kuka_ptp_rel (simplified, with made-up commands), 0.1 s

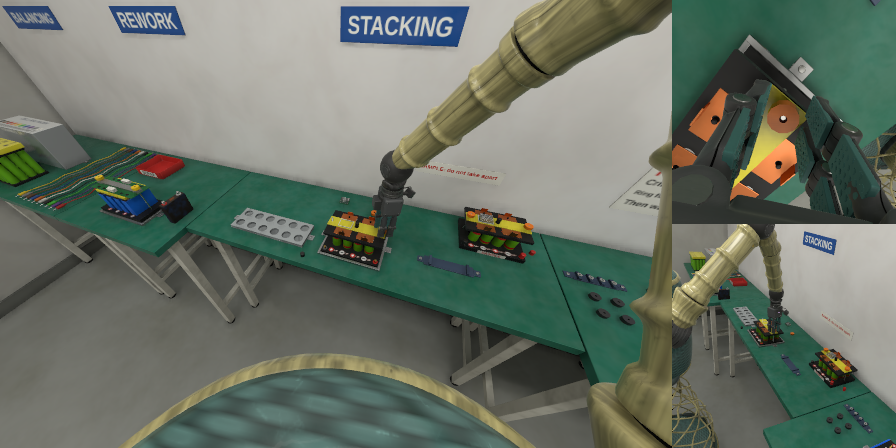R joints 139 4 23 111 -32 -35 117, 679 -57 108, 1 0 -100, -97 -26 -1, 34. Torso joints 591. Camera 131 13 643, 70 12 -70, 17 -99 0

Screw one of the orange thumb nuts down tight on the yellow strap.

PTP_REL {A1 -0.91, A2 1.89, A3 1.75, A4 -0.03, A5 -3.44, A6 -1.50, A7 -8.74}
